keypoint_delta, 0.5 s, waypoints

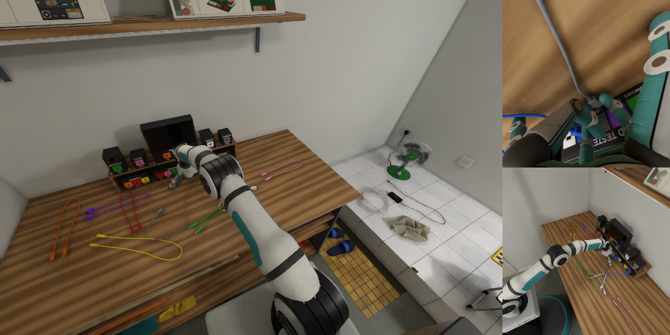R -336 774 753, -13 94 31, -36 -34 87, 40, tips 0 28 100, 112 -37 129, 22 19 144, -14 22 148, -112 -36 129. Base. Camera 783, 0 68 73, 100 0 0

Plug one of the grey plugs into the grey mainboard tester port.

R499500499495495515507506486t500500500i500500500m488495501r506487499l499500499 B500501500
